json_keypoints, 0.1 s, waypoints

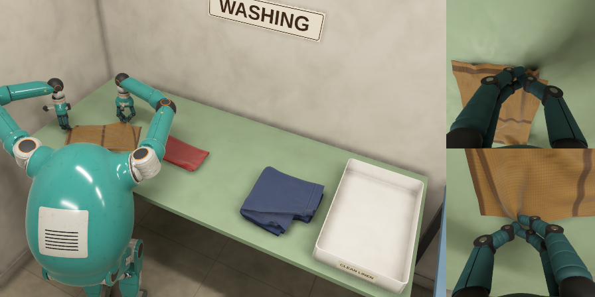R 594 -4 44, -1 5 -100, -15 99 5, 0, tips 0 -7 144, 12 4 146, -12 -2 145. L 497 275 43, -5 -2 -100, 97 24 -6, 0, tips 0 2 145, 12 -1 147, -12 1 146. Base. Camera -1011 -591 1297, 75 4 -66, 8 -100 3
{"right": {"points": [595.3, -10.3, 163.7, 595.7, -13.9, 43.3, 592.6, 5.9, 44.4], "thumb": [0.0, -7.2, 144.3], "index": [11.5, 4.0, 146.4], "middle": [-11.5, -2.4, 144.8]}, "left": {"points": [503.6, 277.0, 163.1, 506.9, 277.0, 42.7, 487.5, 272.2, 43.8], "thumb": [0.0, 2.1, 144.6], "index": [11.5, -1.0, 146.9], "middle": [-11.5, 1.1, 145.6]}, "base": [0.0, 0.0, 0.000]}

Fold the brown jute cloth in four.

{"right": {"points": [592.5, -11.4, 181.7, 592.9, -15.2, 61.3, 589.8, 5.0, 62.4], "thumb": [0.0, 8.5, 135.7], "index": [11.5, -10.5, 139.4], "middle": [-11.5, -12.8, 139.2]}, "left": {"points": [500.4, 274.6, 179.1, 503.6, 274.6, 58.7, 484.2, 269.8, 59.9], "thumb": [0.0, -14.8, 135.5], "index": [11.5, 14.4, 139.1], "middle": [-11.5, 13.2, 139.2]}, "base": [-0.3, -0.4, 0.000]}
